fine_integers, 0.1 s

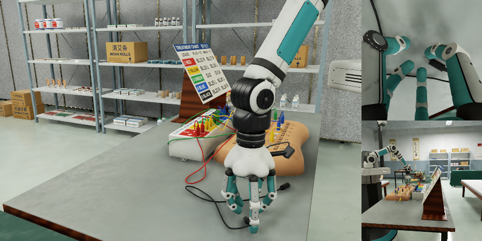R -13 574 30, 0 0 -100, -56 83 0, 70, tips 0 -41 147, 20 -6 146, 40 55 152, -12 17 147, -20 -7 147. Base. Camera -521 894 395, 92 -30 -27, -31 -95 -1
-1325,57417,2972,9218,-30014,24,7035,0,-4072,14650,1981,-618,14647,4004,5488,15166,-1240,1677,14682,-2000,-659,14671,0,0,0

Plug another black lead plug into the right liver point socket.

-1327,57408,2974,9218,-30011,20,8046,0,-4037,14655,1961,-621,14644,4954,6885,14758,-1296,1750,14652,-2027,-692,14667,-10,21,1
